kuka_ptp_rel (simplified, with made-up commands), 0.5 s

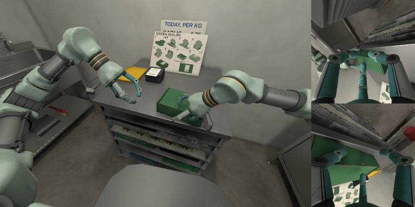R joints 92 37 -86 118 -119 73 159, 487 -27 922, 26 49 -83, 3 86 52, 90, tips 0 -53 146, 46 27 146, -47 26 146. L joints 79 52 -49 108 -96 111 109, 427 168 1027, -8 -64 -76, 10 76 -65, 30, tips 0 23 147, 20 -12 146, -20 -11 146. Torso joints 261. Base. Head 11 41. Camera 107 17 1304, 73 15 -66, 20 -98 0

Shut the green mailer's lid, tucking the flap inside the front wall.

R: PTP_REL {A1 -0.50, A2 -0.21, A3 0.59, A4 -7.16, A5 6.43, A6 -0.88, A7 -11.81}
R: GRIP(90.7)
L: GRIP(30.5)
